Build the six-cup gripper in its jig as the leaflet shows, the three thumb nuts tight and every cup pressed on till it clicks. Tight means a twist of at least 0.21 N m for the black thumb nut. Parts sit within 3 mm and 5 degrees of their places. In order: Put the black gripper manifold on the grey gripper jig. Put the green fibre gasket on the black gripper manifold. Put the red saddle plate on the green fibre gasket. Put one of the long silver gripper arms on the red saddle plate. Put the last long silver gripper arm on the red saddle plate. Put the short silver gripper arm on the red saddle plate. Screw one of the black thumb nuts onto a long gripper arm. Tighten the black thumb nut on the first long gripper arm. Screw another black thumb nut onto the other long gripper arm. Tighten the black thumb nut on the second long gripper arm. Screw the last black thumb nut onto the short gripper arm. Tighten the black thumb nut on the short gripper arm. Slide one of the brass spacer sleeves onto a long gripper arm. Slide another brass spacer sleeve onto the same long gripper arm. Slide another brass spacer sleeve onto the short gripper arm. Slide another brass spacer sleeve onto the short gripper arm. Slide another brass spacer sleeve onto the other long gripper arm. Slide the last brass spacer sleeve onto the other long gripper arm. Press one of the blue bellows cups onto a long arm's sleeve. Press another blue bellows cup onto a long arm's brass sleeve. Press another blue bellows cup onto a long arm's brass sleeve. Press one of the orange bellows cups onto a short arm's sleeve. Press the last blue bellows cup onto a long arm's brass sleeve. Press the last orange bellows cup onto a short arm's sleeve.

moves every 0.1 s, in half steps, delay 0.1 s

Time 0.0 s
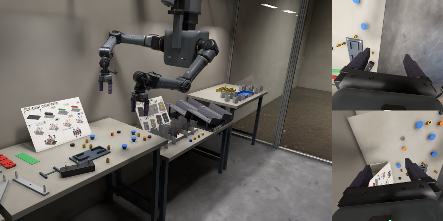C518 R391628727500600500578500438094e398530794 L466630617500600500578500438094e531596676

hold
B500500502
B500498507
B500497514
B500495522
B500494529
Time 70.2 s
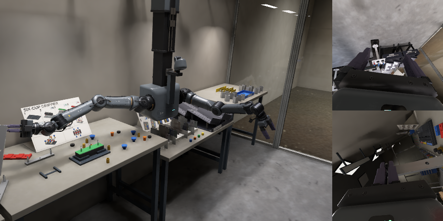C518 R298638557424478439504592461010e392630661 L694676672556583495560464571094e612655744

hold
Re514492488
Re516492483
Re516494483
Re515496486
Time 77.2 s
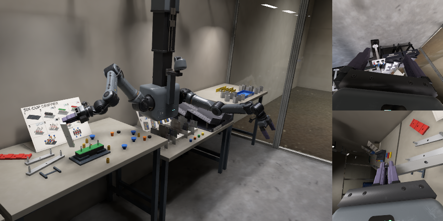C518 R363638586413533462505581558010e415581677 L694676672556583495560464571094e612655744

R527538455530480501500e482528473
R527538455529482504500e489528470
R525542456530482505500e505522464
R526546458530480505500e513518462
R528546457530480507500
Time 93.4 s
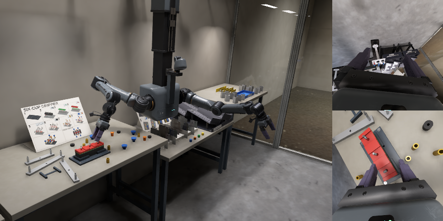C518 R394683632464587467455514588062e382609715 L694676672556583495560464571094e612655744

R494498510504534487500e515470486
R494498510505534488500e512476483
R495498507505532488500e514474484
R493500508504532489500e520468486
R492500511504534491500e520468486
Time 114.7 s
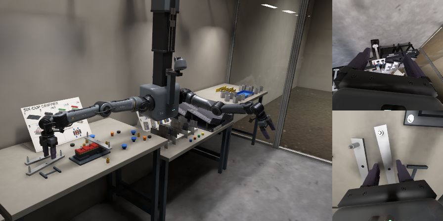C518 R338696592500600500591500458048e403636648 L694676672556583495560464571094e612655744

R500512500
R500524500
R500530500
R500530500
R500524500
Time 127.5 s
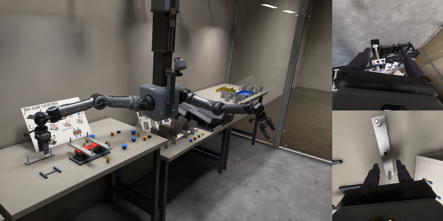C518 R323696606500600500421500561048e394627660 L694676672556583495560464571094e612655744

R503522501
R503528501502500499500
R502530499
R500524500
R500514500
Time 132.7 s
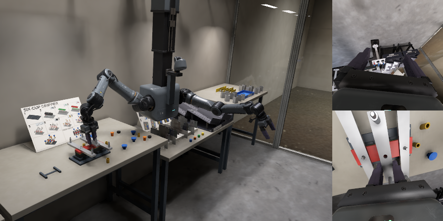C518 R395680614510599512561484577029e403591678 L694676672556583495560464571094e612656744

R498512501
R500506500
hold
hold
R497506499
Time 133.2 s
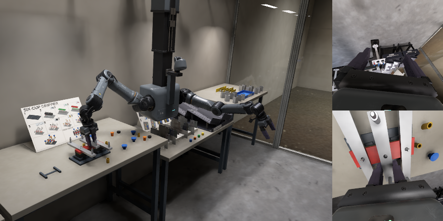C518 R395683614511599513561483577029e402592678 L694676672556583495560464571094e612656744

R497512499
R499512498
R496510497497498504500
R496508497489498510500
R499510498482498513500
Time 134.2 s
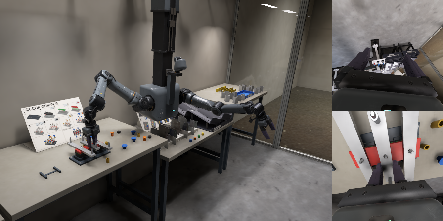C518 R395686614504600504562495578029e398593684 L694676672556583495560464571094e612656744

R500502500502500499500
R501506502
R497504499
R496502496
R496502496496500504500
R496504497489498510500
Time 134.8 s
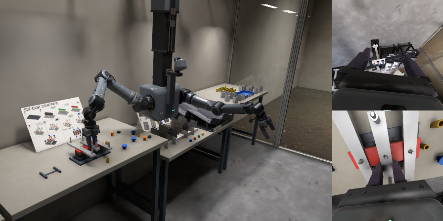C518 R395687614504600505562494578029e398594684 L695676672556583495560463571094e612656744

R497504499
R498504501496500502500
hold
hold
hold
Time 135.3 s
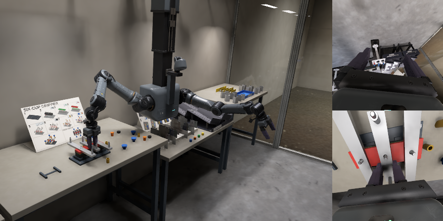C518 R395688614500600500562500578029e397593686 L694676672556583495560464571094e612656744

R500500500
hold
R500500500500500500500
hold
R500500500500500500515
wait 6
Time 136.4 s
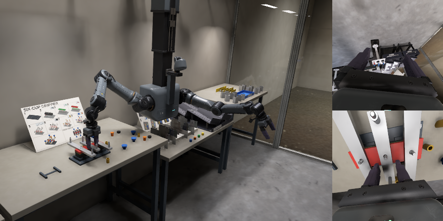C518 R395688614500600500562500578044e397594686 L694676672556583495560464571094e612656744

hold
R498470501
R498438501e508484512
R499418498e509484513
R499410498
R500408500
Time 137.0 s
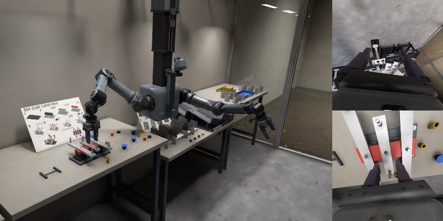C518 R395674614500600500562500578044e400589689 L694676672556583495560464571094e612656744

R503414501
R503426501e545458500
R500442500e537470497
R500468500e516488496
hold
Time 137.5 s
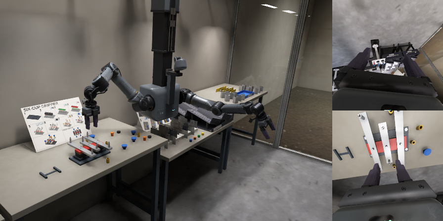C518 R395654614500600500562500578044e409580689 L694676672556583495560464571094e612656744

hold
hold
hold
hold
R500496500 L500496500
R500490500e500490500 L500490500e500492500
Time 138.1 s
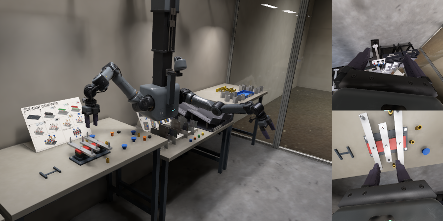C518 R395653614500600500562500578044e409580689 L694676672556583495560464571094e612655744

R500484500e500482500 L500482500e501484502
R500478500e498476501 L500478500e501476502
R500472500e498472501 L500472500e500472500
R500464500e500464500 L500464500e500464500
R500458500e502460499 L500460500e500460500
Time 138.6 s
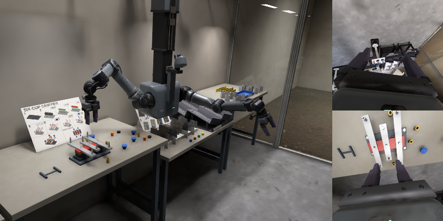C518 R395646614500600500562500578044e409573689 L694669672556583495560464571094e612648744

R500454500e504458498 L502454499e500456500
R500452500e506456499 L500450500e500454500
R499454498e504458498 L500452500e500456500
R499460498e499460498 L500458500e500460500
R500460500e500460500 L499460498e500460500
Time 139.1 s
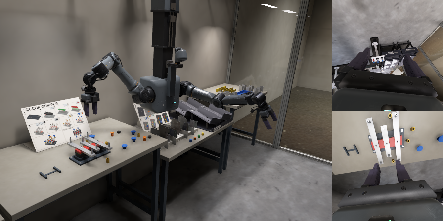C518 R395634614500600500562500578044e410563689 L694657672556583495560464571094e612638744

R500462500e498460501 L499462498e500462500
R500458500e500458500 L500458500e501458502
R500456500e500458500 L500458500e501456502
R500460500e498460501 L502460499e501460502
R500460500e500460500 L500460500e500460500
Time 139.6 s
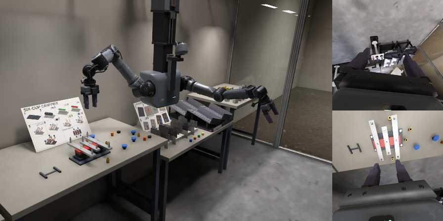C518 R395622614500600500562500578044e410552689 L694645672556583495560464571094e612627744

R500460500e500460500 L500460500e501462502
R502458499e500458500 L500458500e501460502
R502458499e500458500 L500456500e501456502
R500458500e500458500 L500458500e501458502
R500460500e498460501 L500462500e501460502
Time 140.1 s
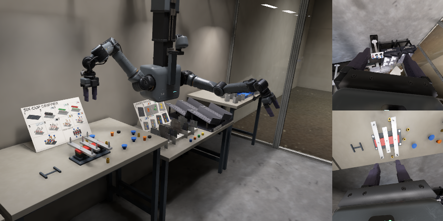C518 R395611614500600500562500578044e410540689 L694634672556583495560464571094e612615744

R500458500e500458500 L500460500e500460500
R500460500e500458500 L500458500e500458500
R500458500e501458502 L500456500e500458500
R500458500e500460500 L500458500e501460502
R500460500e500460500 L500460500e501460502
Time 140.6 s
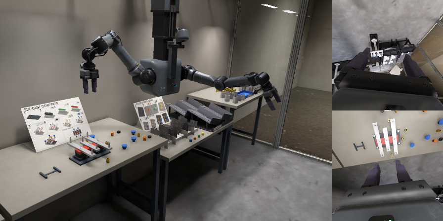C518 R395599614500600500562500578044e410529689 L694622672556583495560464571094e612604744

R500460500e500460500 L500460500e500460500
R500460500e500460500 L500460500e500460500
R500458500e500460500 L500460500e500460500
R500462500e500460500 L500462500e501460502
R500462500e500460500 L500460500e501460502
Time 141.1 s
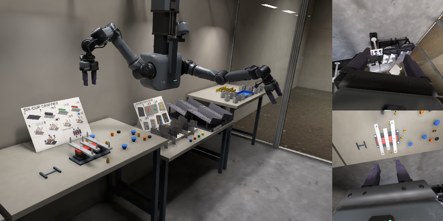C518 R395588614500600500562500578044e410517689 L694611672556583495560464571094e612592744

R500460500e500460500 L500458500e500460500
R500460500e500460500 L500460500e500460500
R500462500e500460500 L500462500e500462500
R500460500e500460500 L500460500e500460500
R500458500e500460500 L500460500e500460500
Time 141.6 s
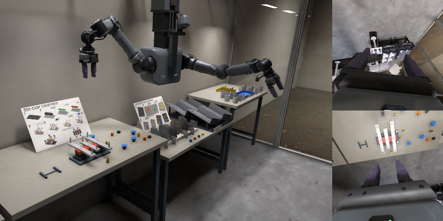C518 R395576614500600500562500578044e410504689 L694599672556583495560464571094e612579744

R500460500e500460500 L500460500e500460500
R500462500e500460500 L500462500e500460500
R500460500e500460500 L500460500e500460500
R500460500e500460500 L500460500e500460500
R500462500e498462501 L500462500e501462502
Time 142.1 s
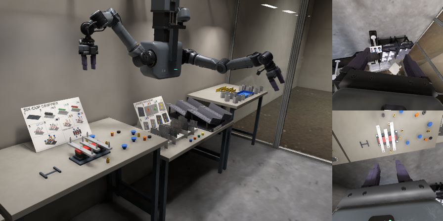C518 R395565614500600500562500578044e410493689 L694588672556583495560464571094e612568744

R498468501e494464501 L500468500e501466502
R500476500e494468501 L500476500e501472502
R500482500e496478500 L500484500e501480502
R500488500e498488501 L501490502
hold
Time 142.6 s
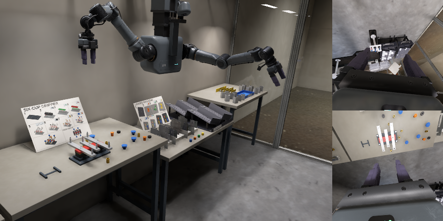C518 R395559614500600500562500578044e409486689 L694582672556583495560464571094e612561744

L500498500
hold
hold
B500500497
B501500487
B503501473
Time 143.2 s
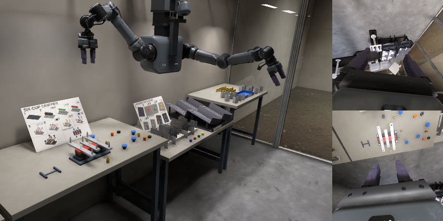C518 R394559615500600500563500578044e409486689 L694582670556583495560464571094e612561744

B505502459
B506502448
B507502439
B507502433
B508502429
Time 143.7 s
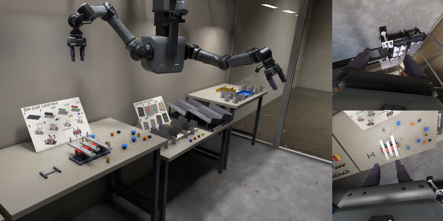C518 R371559635500600500576500565044e400486704 L676582633554583484573464558094e610561723

B508502428
B507502430
B507502435
B506502443
B505502453
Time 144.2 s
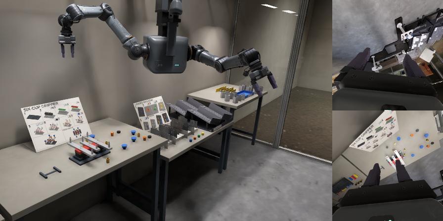C518 R344558673500600500591500541044e391486733 L636581585548583470586463535094e597561687

B504501465
B502500479
hold
hold
hold
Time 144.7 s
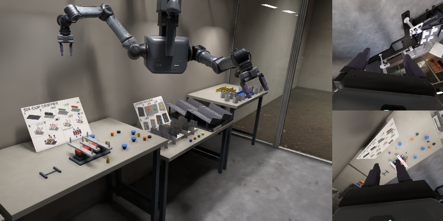C518 R339558684500600500594500534044e390486740 L624582575545583466588463529094e592561680

hold
hold
R504526487500488500500
R509554473500476500500
R513570464500468500500
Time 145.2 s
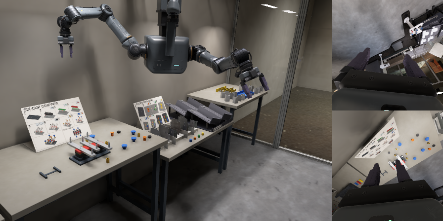C518 R339563682500600500592500540044e389486740 L624582575545583466588464529094e593561680

R513576460500466500500
R513580460500464500500
R513578460498464501500
R513578460498464501500
R513578460500464500500
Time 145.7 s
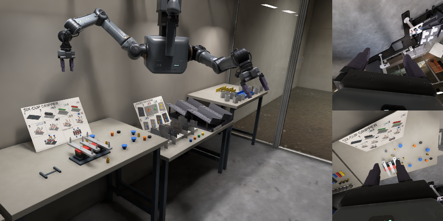C518 R343584671500600500573500568044e381494736 L624581575545583466588464529094e592561680

R514580462500464500500
R514580462498464501500
R513582460500464500500
R513584460500464500500
R513590462498468501500
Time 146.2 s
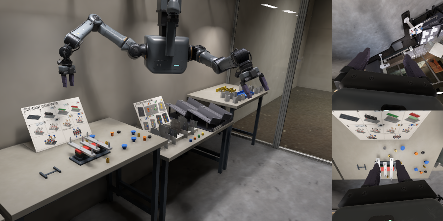C518 R347607659501600501545499589044e374504725 L624581575545583466588464529094e592561680

R510594466498470501500e482548451
R510598470500472500500
R508598476501478502500
R506600481499484503500
R505602484498486501500
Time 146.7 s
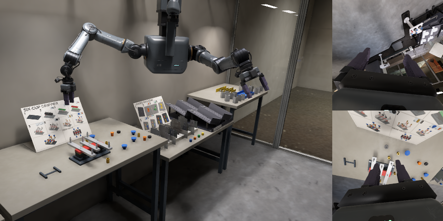C518 R350634651500600501521499598044e369519711 L624581575545583466588464529094e592561680

R504602489
R502602495498496501500
R501604497
R499604498
R497602499
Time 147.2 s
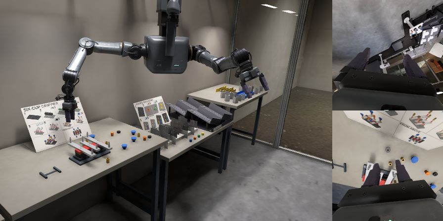C518 R350663649500600500515500599044e364543707 L624581575545583466588464529094e592561680

R498602501
R500602500
R502596499
R502582499
R499562498
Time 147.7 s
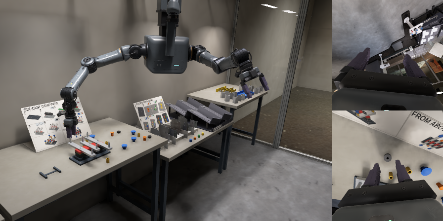C518 R351690650501600500515500599044e368575707 L624581575545583466588464529094e592561680

R499534498
R499510498
hold
hold
R498512501502500499500
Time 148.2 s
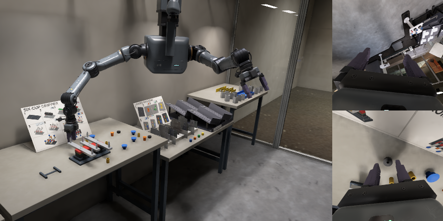C518 R350697649500600500515500599044e371583705 L624581575545583466588464529094e592561680

R498524501
R502530499
R500530500
R500524500
R500514500
